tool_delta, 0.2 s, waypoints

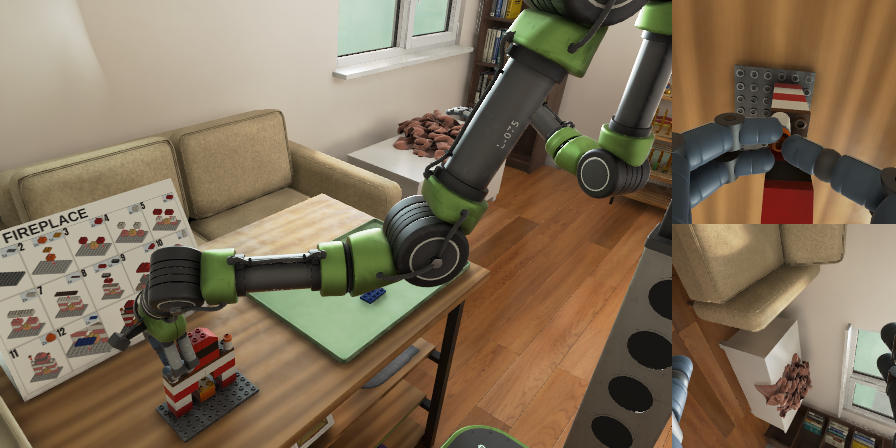R 382 482 1389, -45 50 74, -34 -86 38, 126, tips 0 -75 146, 12 74 147, -12 74 147. L -248 634 607, 0 100 3, -73 -2 68, 2, tips 0 7 130, 12 -10 131, -12 -13 131. Base. Camera 751, 2 50 87, 100 -4 0

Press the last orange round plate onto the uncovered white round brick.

R500500500500500500500t500500500i500500500m500500500 L500500502500500500498t500497499i500502499m500503499 B500500500
